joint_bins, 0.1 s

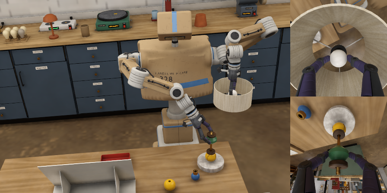R joints 102 -8 -112 79 -37 1 26, 437 127 175, 23 52 -82, -91 41 0, 49, tips 0 -33 146, 0 33 146. L joints 152 44 -114 135 -74 43 154, 265 276 332, 0 -1 -100, -91 42 0, 40, tips 0 28 146, 0 -29 147. Torso joints 493. Base. Camera 1934 -184 1328, -86 0 -51, 4 100 -7

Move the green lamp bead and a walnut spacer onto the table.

135 129 132 130 124 133 131 70 128 128 128 128 128 128 128 128 128 128 128 128 128 51 128 128 128 128 128 128 128 128 128 128
